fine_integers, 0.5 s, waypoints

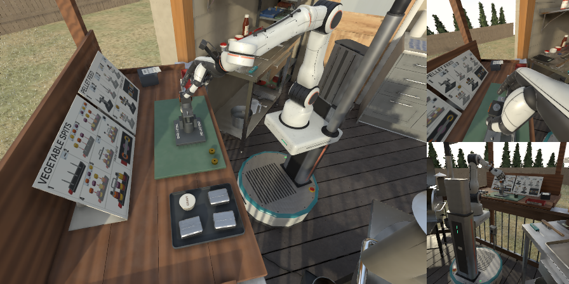R 664 -46 1204, 64 -11 -76, -16 -99 0, 46, tips 21 19 176, 21 113 178, 9 61 105, -14 57 94, -30 55 85. Base. Camera 819 696 1649, -25 -66 -71, -94 35 0
66449,-4594,120365,28866,-2360,10604,4637,2108,1950,17619,2105,11289,17768,865,6144,10537,-1422,5706,9412,-3006,5547,8451,0,0,0

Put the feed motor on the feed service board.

66292,-4658,116990,28870,-2386,10680,1246,2113,3311,17629,2123,9682,17780,841,6181,10461,-1431,5708,9417,-2966,5549,8461,-9,-12,0
